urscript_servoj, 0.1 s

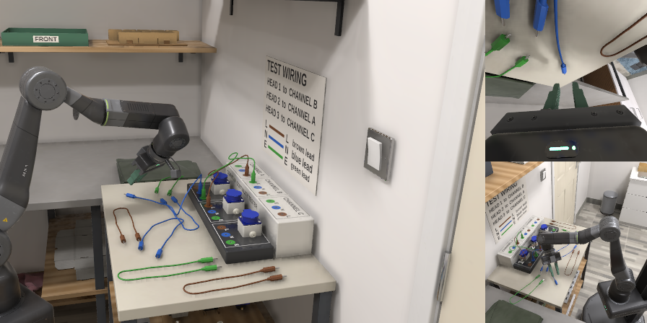R joints 19 31 69 36 102 -119, 503 -76 69, -13 65 -75, -98 -19 1, 24. Torso joints 258. Base. Camera -481 -1269 636, 75 59 -31, 63 -78 4
servoj([0.3349, 0.5345, 1.2028, 0.6212, 1.7781, -2.0755])
rq_move(199)
set_torso([0.258])
set_base([0.000, 0.000, 0.0000])

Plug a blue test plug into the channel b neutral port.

servoj([0.3219, 0.5423, 1.2371, 0.6208, 1.7360, -2.0897])
set_base([0.000, 0.000, 0.0001])
